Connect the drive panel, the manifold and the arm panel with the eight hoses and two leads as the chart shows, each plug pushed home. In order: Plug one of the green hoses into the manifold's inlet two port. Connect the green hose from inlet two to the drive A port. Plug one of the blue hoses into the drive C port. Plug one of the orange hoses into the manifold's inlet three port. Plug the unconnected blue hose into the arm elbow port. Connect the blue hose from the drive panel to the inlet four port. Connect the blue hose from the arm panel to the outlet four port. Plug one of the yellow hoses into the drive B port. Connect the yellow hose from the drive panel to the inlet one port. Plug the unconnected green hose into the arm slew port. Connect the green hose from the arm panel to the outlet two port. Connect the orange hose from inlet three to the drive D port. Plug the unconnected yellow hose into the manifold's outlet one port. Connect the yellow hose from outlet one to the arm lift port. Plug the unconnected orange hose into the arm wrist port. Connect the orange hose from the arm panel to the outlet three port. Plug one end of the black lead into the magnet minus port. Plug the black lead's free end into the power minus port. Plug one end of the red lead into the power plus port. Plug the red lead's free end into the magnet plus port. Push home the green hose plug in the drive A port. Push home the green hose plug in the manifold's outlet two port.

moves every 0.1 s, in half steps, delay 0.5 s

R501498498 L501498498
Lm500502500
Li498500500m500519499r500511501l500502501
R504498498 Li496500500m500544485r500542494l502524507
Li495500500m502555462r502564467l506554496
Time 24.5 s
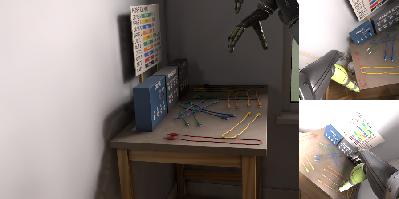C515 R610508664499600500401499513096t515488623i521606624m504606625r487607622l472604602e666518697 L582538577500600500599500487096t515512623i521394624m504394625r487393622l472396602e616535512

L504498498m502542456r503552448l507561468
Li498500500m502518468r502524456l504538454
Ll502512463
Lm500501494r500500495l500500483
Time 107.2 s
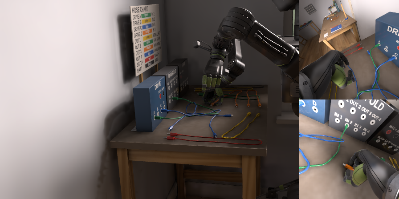C515 R566621679490598483413500549007t518531607i518562608m506543574r490540566l478539560e611537740 L548586616477597508531500595009t518470607i518436608m507457574r490460566l479461559e571516567

Rt502517492i503487491
Rm500500497r500500497
Rt502514493i503486492m500500497r500500497l501500498
Rm500500497l501500498
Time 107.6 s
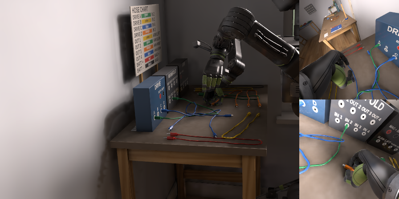C515 R566621679490598483413500549005t517530607i518557608m506543574r490540566l478539560e611537740 L548585616477597508531500595009t518470607i518436608m507457574r490460566l479461559e571516566

Rm500500497r500500497l500500498
Rm500500497r500500497l500500498
hold
Ri503486491m500500497r500501497l500501498 L501498498
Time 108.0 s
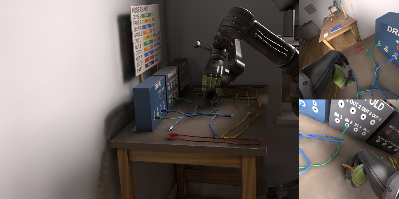C515 R566621679490598483413500549000t518534605i519556607m506543571r490540563l479539557e611537740 L548585616477597508531500595009t518470607i518436608m507457574r490460566l479461559e571516566

R502494501 L497498485
R500488500 L492498467
R500478496500504500500m500501498r500501499l500501499 L486500445
R500468493500508500500 L481500431
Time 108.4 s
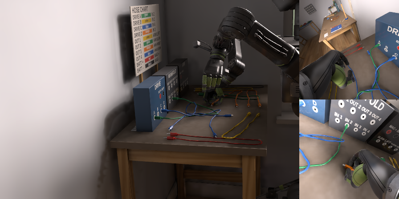C515 R566621679490598483413500549000t518534606i519556607m507544567r490540560l479539554e611537740 L548585616477597508531500595009t518470607i518436608m507457574r490460566l479461559e571516566

R497466482499518497500 L483498439
R494468475498532496500m500501500r499501499l500501499 L488498458499500502500
R490474466496544495500 L494498478
R487480462496550495500
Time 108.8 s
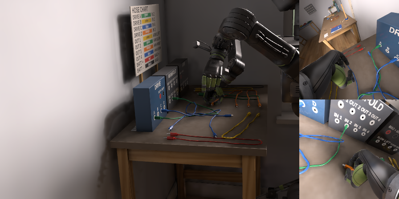C515 R566620680490598483413500549000t518534606i519556607m507544564r490541557l479540552e611537740 L547585613477597508531500595009t518470607i518436608m507457574r490460566l479461559e572517563

R489484459494552494500 L502498501
R488482461494552494500e466498431
R485474475496552495500e479490446
R479466492495552497500
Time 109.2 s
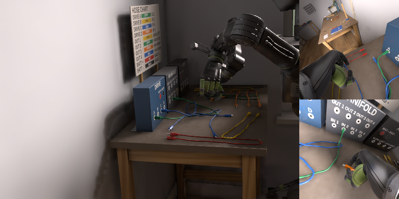C515 R565613676490598484421502561001t518534606i519556607m507545563r490542556l478541551e609533735 L543586600477597508531500595009t518470607i518436608m507457574r490460566l479461559e575521550

R470464519492550498500
R462468540492550498500
R458480552494550499500
R457496553494550499500
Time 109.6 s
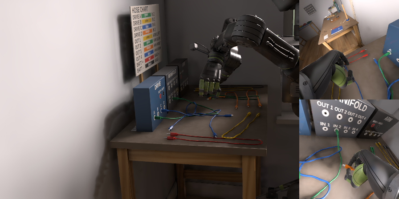C515 R562610668488598484450507586001t518534606i519556607m507545563r490542556l478542551e601532720 L542586599477597507531500595009t518470607i518436608m507457574r490460566l479461559e575522549

R459512550496546500500
R464524546495540501500
R471530537496532502500
R478530529497524501500
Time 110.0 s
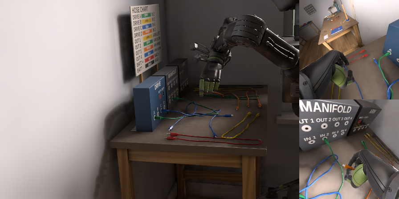C515 R556602670484598485486513598001t518534606i519556607m507545563r490542556l478542551e600531717 L543586599477597507531500595009t518470607i518436608m507457574r490460566l479461559e575522549

R485520517499514502500
R490508508499506502500
hold
hold
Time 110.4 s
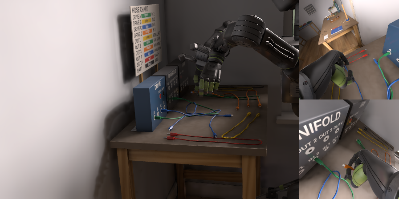C515 R546605681480597487521518596001t518534606i519556607m507545563r490542556l478542551e598536718 L542586599477597507531500595009t518470607i518436608m507457574r490460566l479461559e575522549

R502498501
hold
hold
hold
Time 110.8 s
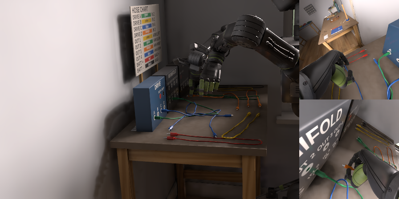C515 R542609685478597488532519593001t518534606i519556607m507545563r490542556l478542551e597540717 L542586599477597507531500595009t518470607i518436608m507457574r490460566l479461559e575522549

hold
hold
R503498502
hold
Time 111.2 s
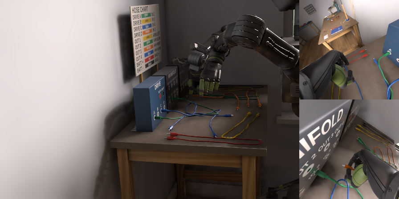C515 R542610685478597488532519593001t518534606i519556607m507545563r490542556l478542551e596540717 L542586599477597507531500595009t518470607i518436608m507457574r490460566l479461559e575522549

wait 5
R487498506502502501500
R472498512501506503500
R463498515501506503500
R460498516501504503500
R464498514
R471498510500502500500
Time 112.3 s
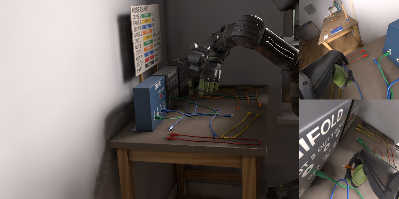C515 R541609685478597488532519593001t518534606i519556607m507545563r490542556l478542551e597540718 L542586599477597507531500595009t518470607i518436608m507457574r490460566l479461559e575522549

R481498509
R487498506
R490498506
R492498505
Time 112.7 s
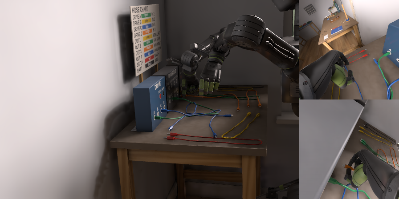C515 R533610688476596489535519592001t518535606i519556608m507545563r490542556l478542551e595543714 L542586599477597507531500595009t518470607i518436608m507457574r490460566l479461559e575522549

R494498503
R495498504
hold
hold
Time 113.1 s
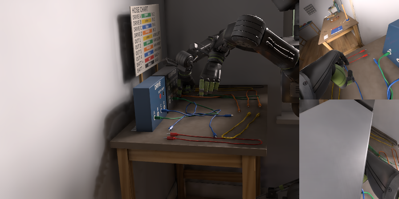C515 R528610690476597489536519591001t518534606i519556608m507545563r490542556l478542551e593545711 L542586599477597507531500595009t518470607i518436608m507457574r490460566l479461559e575522549

R498496503
hold
hold
R496498502
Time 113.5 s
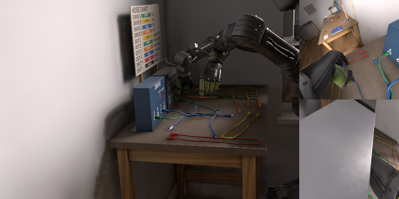C515 R527610690476597489536519591001t517535606i519556608m507545563r490542556l478542551e593545710 L543586599477597507531500595009t518470607i518436608m507457574r490460566l479461559e575522549

R494498503
R491496504
R491496504
R490498506
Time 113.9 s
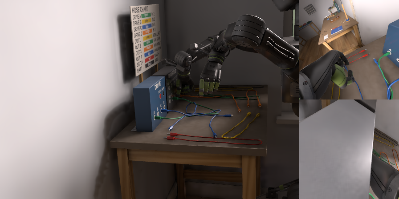C515 R527610690476597489536519591001t517535606i519556608m507545563r490542556l478542551e593545710 L543586599477597507531500595009t518470607i518436608m507457574r490460566l479461559e575522549

R490498506
hold
hold
hold
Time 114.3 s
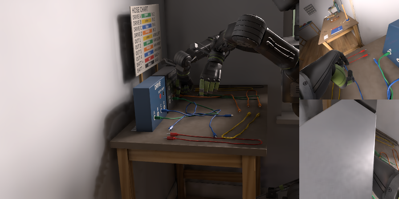C515 R526609690476597490536519591001t516535605i519556608m507545563r490542556l478542551e593546709 L543586599477597507531500595009t518470607i518436608m507457574r490460566l479461559e575522549

R495498504
hold
R492498505
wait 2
R501498503
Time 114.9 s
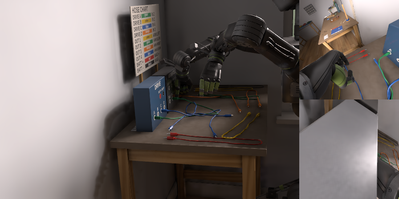C515 R525610690476597490536519591001t516535605i519556608m507545563r490542556l478542551e592546709 L543586599477597507531500595009t518470607i518436608m507457574r490460566l479461559e575522549

R506498501
R506498501
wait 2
R503498502501500503500t502510496i502489493r500501500
R502498501t501503499i501496498
R502496501501500503500t500499500i500501500r500499500
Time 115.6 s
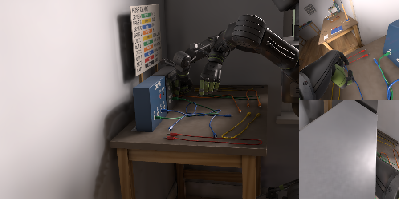C515 R526610690476596490536519591001t517535606i519556608m507545563r490542556l478542551e592546709 L542586599477597507531500595009t518470607i518436608m507457574r490460566l479461559e575522549

Rt500497500i499503500r500499500
R501496503498500499500t499495500i499505500
R502494501498500496500t500494501i499507499m500499505r500499504l500498504
R506488501t500496500i498506500m500499506l500499503
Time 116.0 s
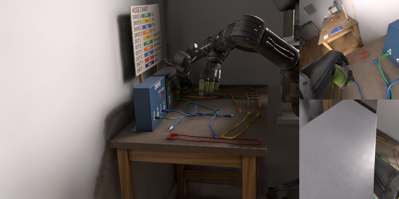C515 R526610690475596490536519591001t518534606i520556608m507545563r490543556l478542551e593545710 L542586599477597507531500595009t518470607i518436608m507457574r490460566l479461559e575522549

R511482502t501500500i499503500m500500506r500499507l501498506
R525474496507498500500i499500500m500500506l501500503
R545470487512496500500t500502500m500499505r500499503l500500503
R561470480516494500500r500500502l500500502
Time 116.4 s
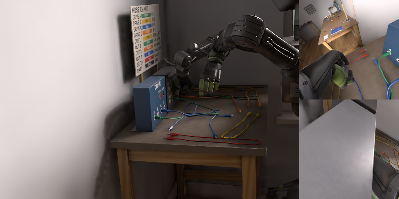C515 R526609691475596490536519591007t517530606i519560608m507545563r490542556l478542551e593545710 L542586599477597507531500595009t518470607i518436608m507457574r490460566l479461559e575522549

R564474478517492499500r500500502
R551482481513494498500m500500501r500500502
R532490489508498498500l501500501
R516496496r500500501
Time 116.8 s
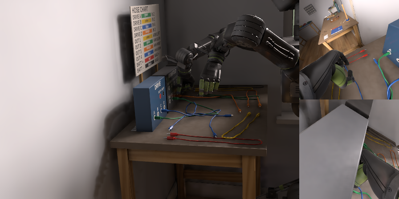C515 R529605690476597492535516592010t518529607i518564608m507544571r490540563l478540557e594543711 L542586599477597507531500595009t518470607i518436608m507457574r490460566l479461559e575522549

Rl500499501
Rl500499501
hold
R502498501
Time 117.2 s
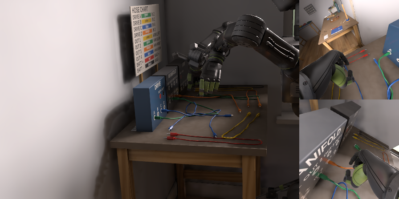C515 R541601686476597501531506595009t517530607i518564608m507543574r490540565l478540558e596536712 L543586599477597507531500595009t518470607i518436608m507457574r490460566l479461559e575522549

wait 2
R508498495500508500500t500497500i500503500
R512496488500518500500
R518494481500532500500
R525494473500546500500e483528474
R530496469501552498500e481538473
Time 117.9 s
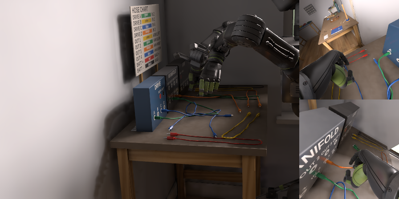C515 R542601686477597503531505595009t517530606i518564608m507543574r490540566l478539560e596535712 L542586599477597507531500595009t518470607i518436608m507457574r490460566l479461559e575522549

R532496470499554497500e487518467
R531494467499556497500e494498459
R531492467501556498500e496492460
R531492467501556498500e498494468
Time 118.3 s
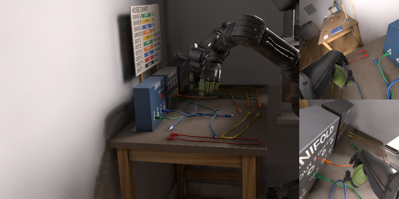C515 R544600683477597506544505590013t517527606i518567608m507543574r490540566l478539560e595536709 L542586599477597507531500595009t518470607i518436608m507457574r490460566l479461559e575522549

R531494467498556499500e499496478
R530494469498556499500e499504490
R530494469498556499500e496514502
R531494467498556499500e492528514
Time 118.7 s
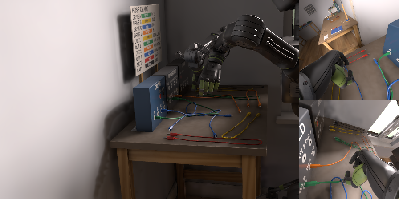C515 R550600676483598514576504565013t517527606i518567608m507543574r490540566l478539560e592540702 L542586599477597507531500595009t518470607i518436608m507457574r490460566l479461559e575522549

R532496470499556497500e494540526
R532494470499556497500e499536534
R532494470498556499500e500520532
R530494469498558499500e505512538
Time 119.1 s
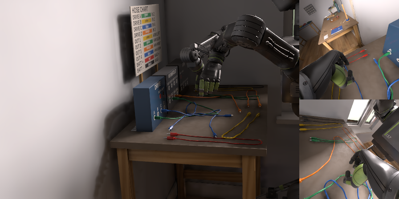C515 R557598669491598520596503528013t517527606i518567608m507543574r490540566l478539560e592539697 L542586599477597507531500595009t518470607i518436608m507457574r490460566l479461559e575522549

R526496469498556499500
R507498469497544501500
R485502470497530501500e494514490
R457508470e486526452
